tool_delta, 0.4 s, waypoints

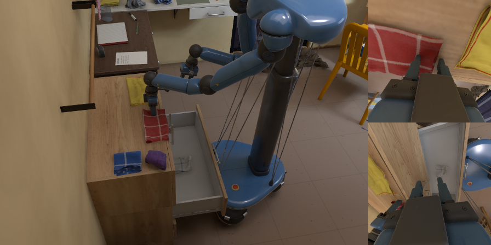R 13 1271 1609, -27 96 -5, 95 27 17, 40. L -164 1311 1407, 0 100 -1, -17 1 98, 45. Base. Camera 2124, 1 71 71, 100 -1 0

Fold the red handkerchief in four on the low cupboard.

R500499501500500500500 L499497502500500500492 B500500500
